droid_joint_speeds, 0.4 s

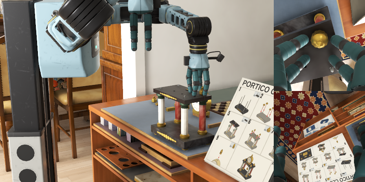R joints 129 73 -85 136 130 -109 -19, 268 -232 424, 0 0 -100, 0 100 0, 112, tips 19 -66 131, 19 66 131, -19 66 131, -19 -66 131. L joints 91 29 -97 98 -89 84 -11, 457 68 207, -1 0 -100, 17 -99 0, 32, tips 18 24 131, 19 -24 131, -19 -24 131, -19 24 131. Torso joints 752. Base. Camera 276 -1463 603, -2 97 -25, 100 1 -2

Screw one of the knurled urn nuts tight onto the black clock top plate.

[0.00, 0.00, 0.00, 0.00, 0.00, 0.00, 0.00, 0.00, 0.000, 0.000, 0.000, 0.000, 0.000, 0.000, 0.000, 0.000, 0.000, 0.000, 0.000, 0.000, 0.04, -0.12, -0.04, -0.16, 0.05, -0.04, 1.96, 0.71, 0.000, 0.000, 0.000, 0.000, 0.000, 0.000, 0.000, 0.000, 0.000, 0.000, 0.000, 0.000, -0.001, 0.000, 0.000, 0.000]
